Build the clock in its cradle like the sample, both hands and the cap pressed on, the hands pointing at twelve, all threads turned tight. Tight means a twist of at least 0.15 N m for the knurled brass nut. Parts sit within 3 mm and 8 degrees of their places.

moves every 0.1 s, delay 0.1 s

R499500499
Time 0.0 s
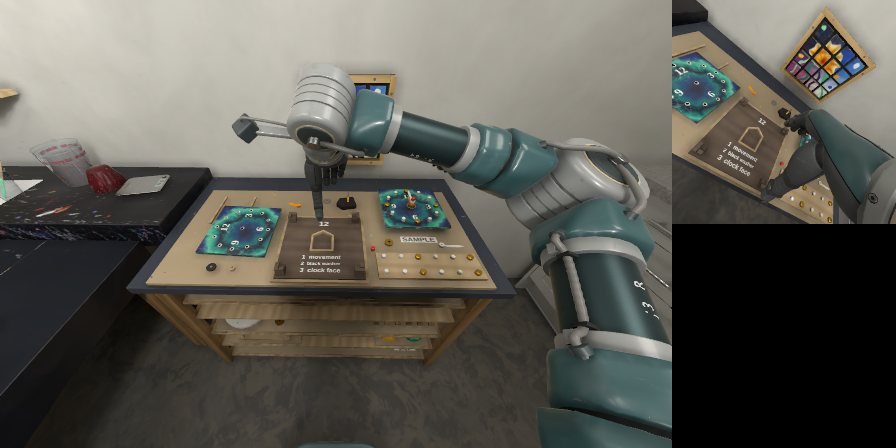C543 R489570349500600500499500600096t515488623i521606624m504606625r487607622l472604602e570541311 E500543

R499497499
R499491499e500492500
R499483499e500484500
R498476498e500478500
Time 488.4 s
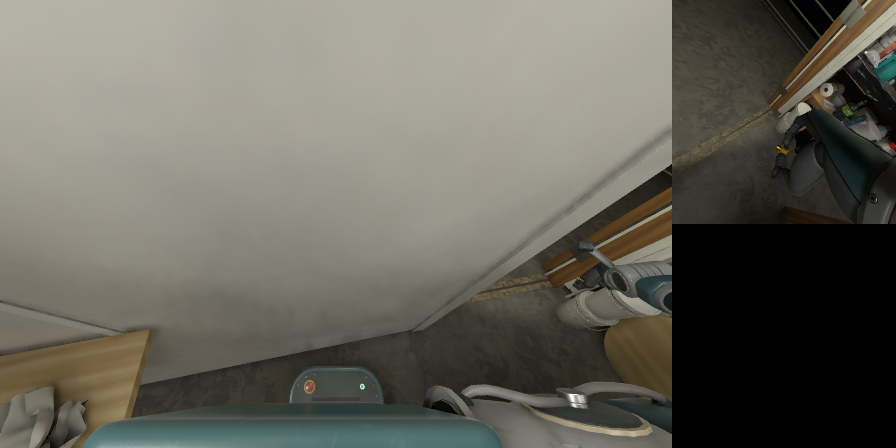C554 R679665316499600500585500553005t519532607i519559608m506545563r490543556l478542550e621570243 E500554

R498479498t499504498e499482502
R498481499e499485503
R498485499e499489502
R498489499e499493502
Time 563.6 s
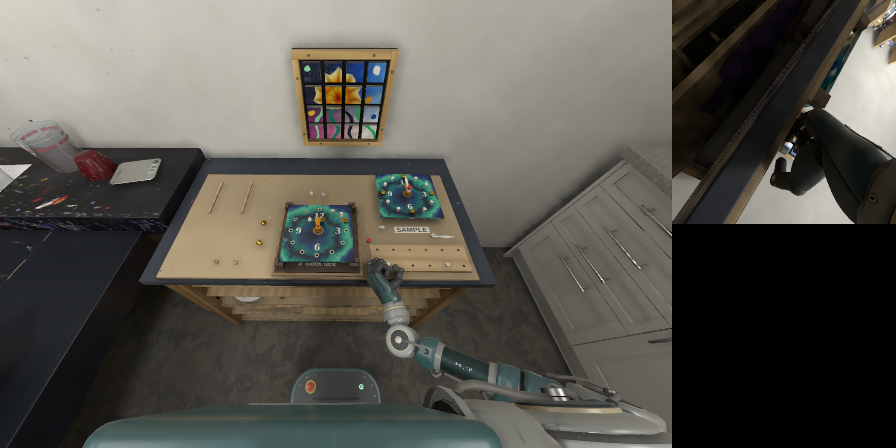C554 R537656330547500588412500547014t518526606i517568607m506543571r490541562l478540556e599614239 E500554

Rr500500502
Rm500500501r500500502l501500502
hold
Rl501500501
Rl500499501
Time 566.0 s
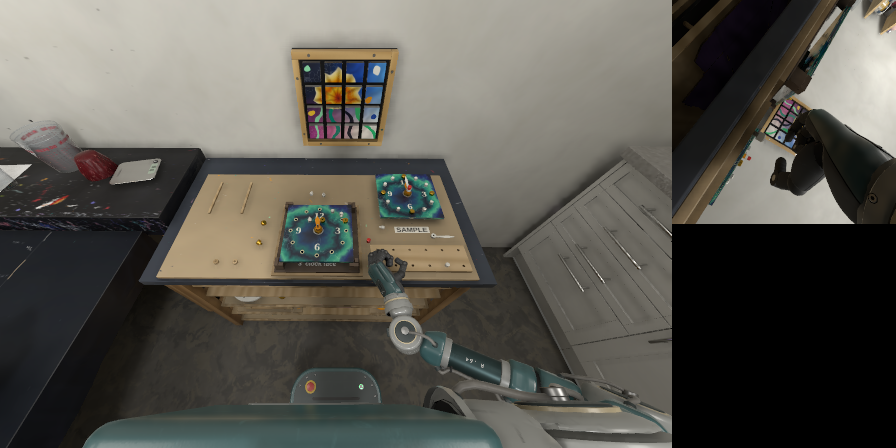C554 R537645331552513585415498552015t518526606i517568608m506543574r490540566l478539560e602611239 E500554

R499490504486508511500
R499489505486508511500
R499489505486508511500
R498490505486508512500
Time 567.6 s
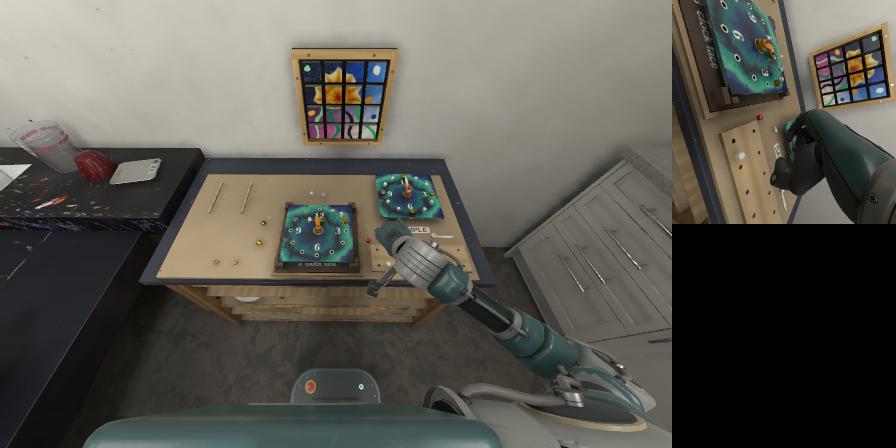C554 R537638332537589526449496586015t518526606i517568608m506543574r490540566l478539560e598613252 E500554

R500500494492509515500
R500500494492510514500
R500501494493510514500
R500501495493508513500
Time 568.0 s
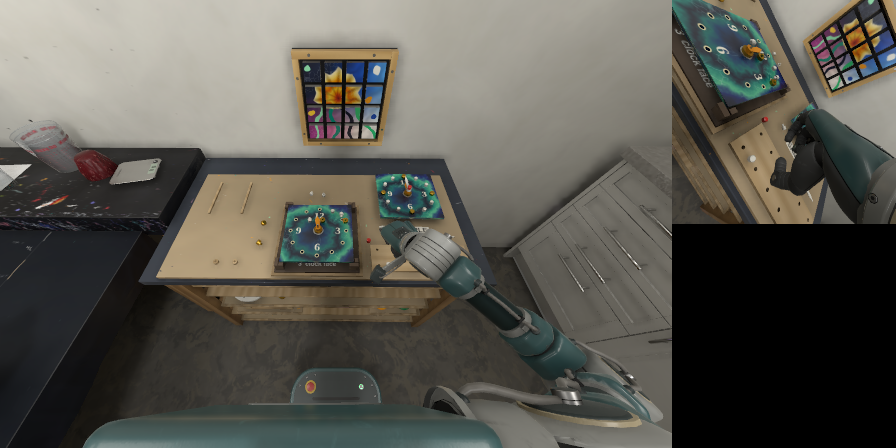C554 R537639329517598509464497593015t518526606i517568608m506543574r490540566l478539560e599613249 E500554

R500501496494507511500
R500500497496506508500
R499500497497504506500
R499499498498502504500
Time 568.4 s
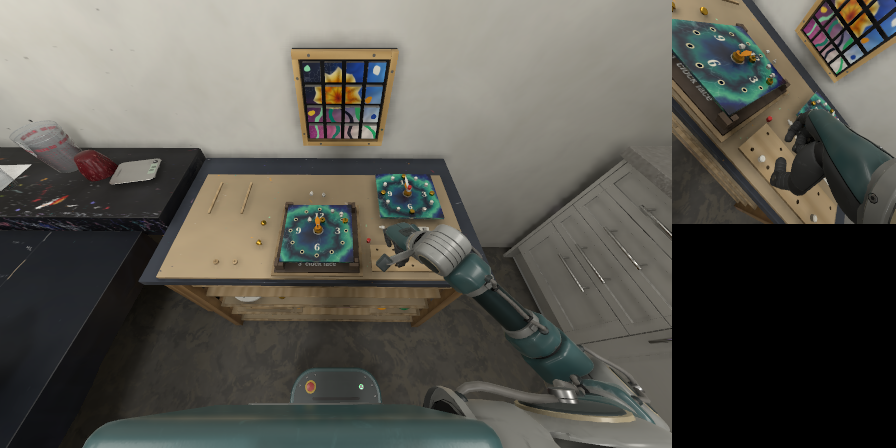C554 R536640327504600501473500596015t518526606i517568608m506543574r490540566l478539560e599613247 E500554

hold
R499500499
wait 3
Rt500499501i500501502m500500501
Rt500494509i499508511m499501512
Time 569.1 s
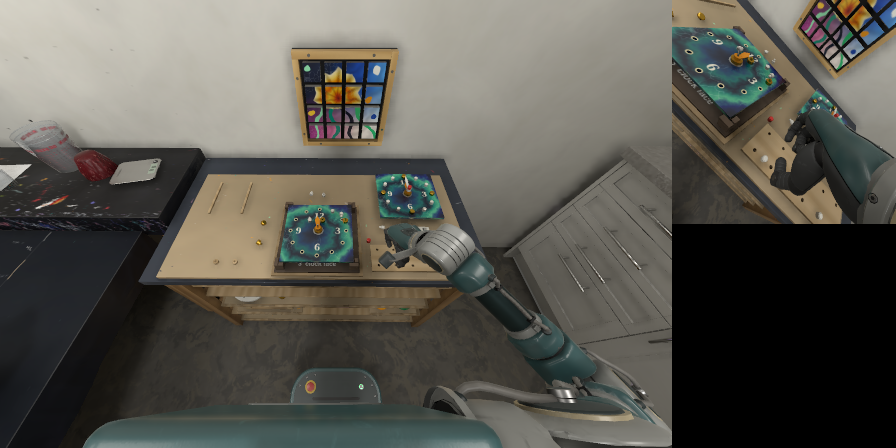C554 R536640327500600499475501597015t518526607i517569609m506543574r490540566l478539560e599613247 E500554

Rt500481516i501522516m498511532
Rt500470515i504529513m499540546
Rt498472507i506525504m501559535
Rt498481500i505513499m502543515
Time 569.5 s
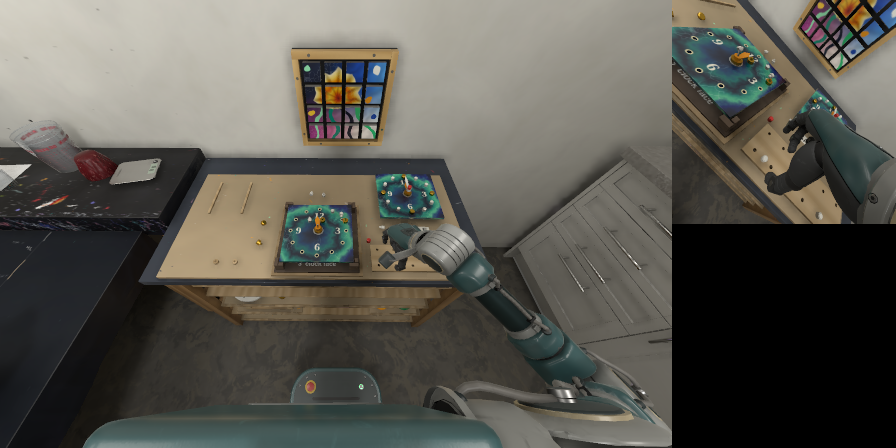C554 R536640327500600499475501597079t517496624i521600626m505581623r490540566l478539560e599613247 E500554

Ri503506499m502524502
Rt499497499m500510500
Rm500506500
hold
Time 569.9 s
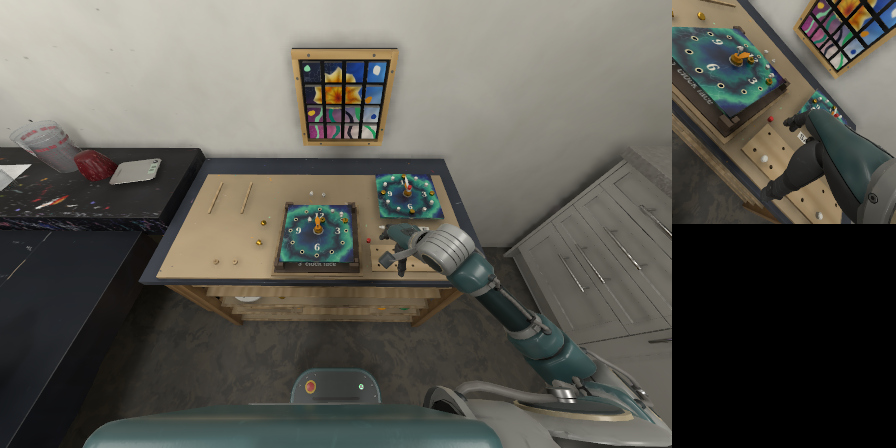C554 R536640327500600499475501597096t515488623i523604625m506606625r490540566l478539560e599613247 E500554

Rt500502501i500499500m500499500
R499501499500501500500t500511501i500494500m500494500
R499503499500502500500t500516501i500489500m500488500
R499505499500503500500t500513500i501490499m500488500
R499505499500504500500t500511500i501490500m500488500
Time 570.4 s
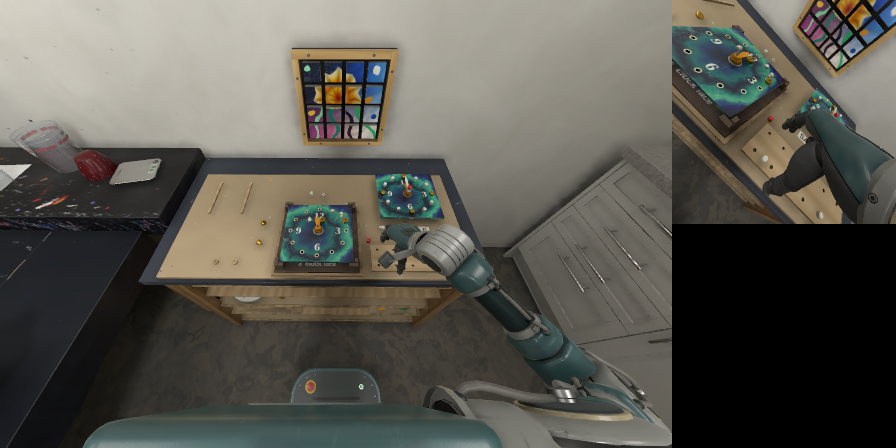C554 R536641327500600499476501597079t515501624i523594625m506597625r490540566l478539560e599614246 E500554

R499505499500504500500t500512500i500488500m500488500
R499506499500505500500t500514500i500487500m500488500
R499507499500505500500t500512500i500488500m500488500
R499507499501505499500t500510500i500488500m500488500
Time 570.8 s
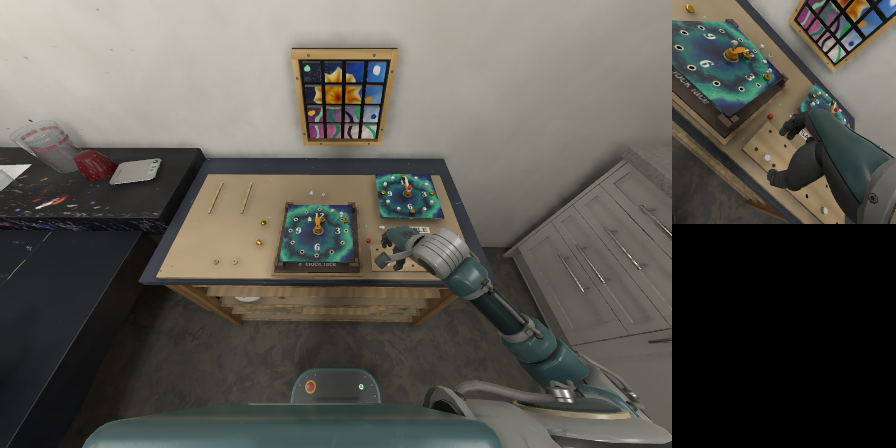C554 R536643327500600499483501599049t515516624i524579625m506582625r490540566l478539560e597616245 E500554

R499507499501505499500t500507500i500495500m500489500
R499507499500505500500t500502500i500495500m500495500
R499507499500505500500t500499500i500499500m500499500
R499506499500505500500t500503499i500496499m500498499r500500499l501500499
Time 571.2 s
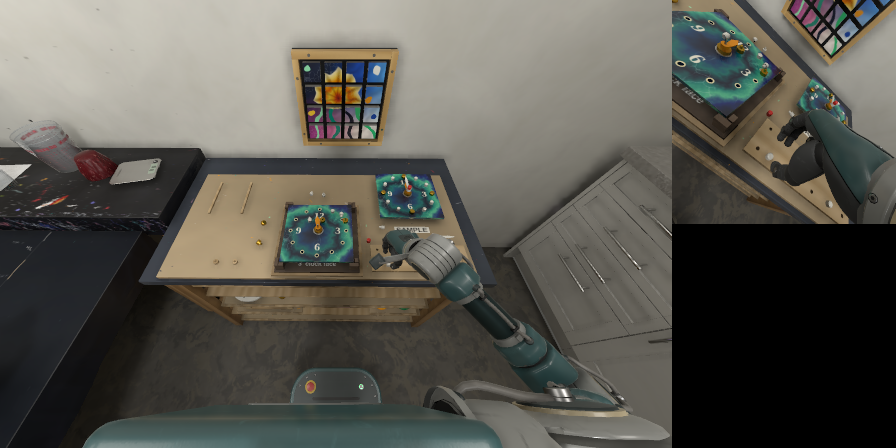C554 R536646327500600500490500599031t515524624i524570625m506570625r490540566l478539560e594618244 E500554

R499506499500505500500t500502500i500498500m500498500r501500500l501500500
R499506499500504500500t500503500m500498500r501500500
R499505499500503500500t500507498i499497499m500496499r500500498l500501498
R499504499500503500500t499500500i500501500m500499500r499500500l500501500
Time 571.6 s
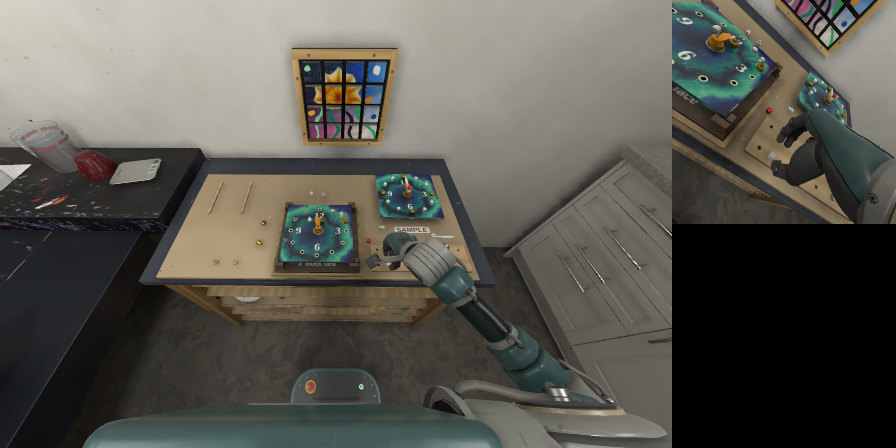C554 R536649327500600500496500600028t515525624i524568625m506569625r491540566l479539559e593620243 E500554

R500504499500503500500t500498501i500501501m500501501l500500501
R499503499500503499500i500502501m500502501
R499502500
hold
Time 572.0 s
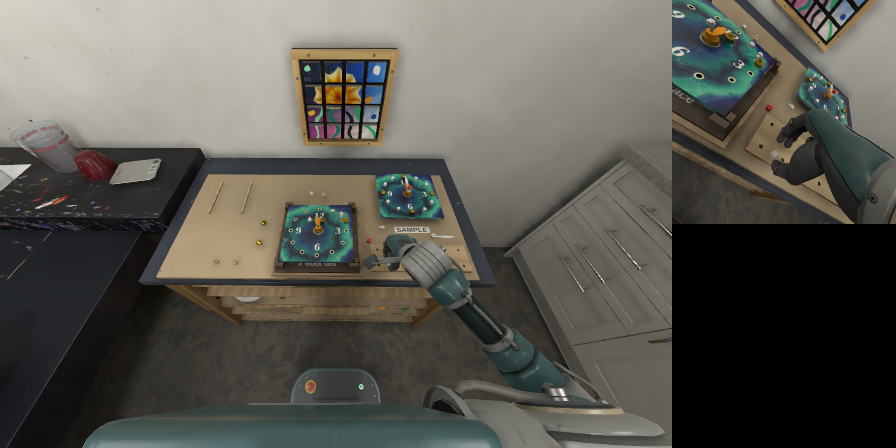C554 R536651326500600499500501600028t515526625i523569626m506568626r490540566l479539560e591621242 E500554

hold
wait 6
R499505499501500501500t500504500i500496500m500496500
R499510499t500506499i500497499m500498499
R499512499t500503500i500497500m500498500
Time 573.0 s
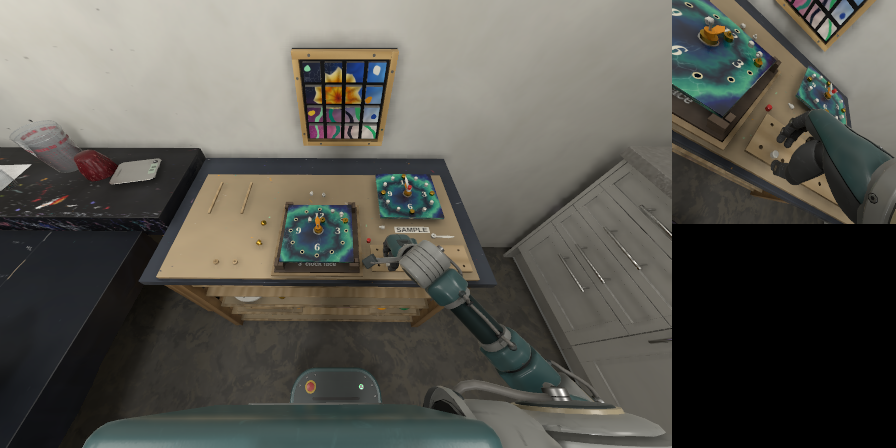C554 R536652327500600500500500600024t515528625i523567626m506566626r490540566l479539560e591621241 E500554

R499510499t500503499m500498499
Rt500507498i500496499m500496499r500500498l500500498
Rt500499500i500499500m500499500r501500500l501500500
Rr500500501
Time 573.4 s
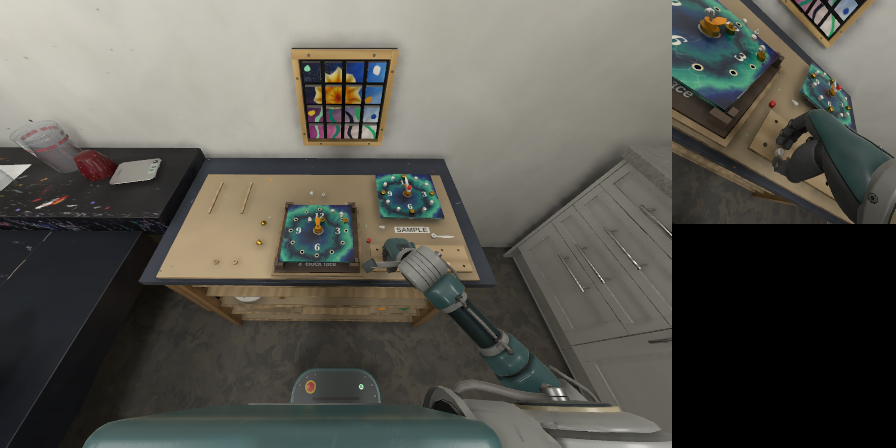C554 R536655327500600500500500600016t515532624i523564625m506564624r490540565l479539559e591622240 E500554

Rr500500501l500500501
hold
hold
Rt500505500i500495500m500496500
hold
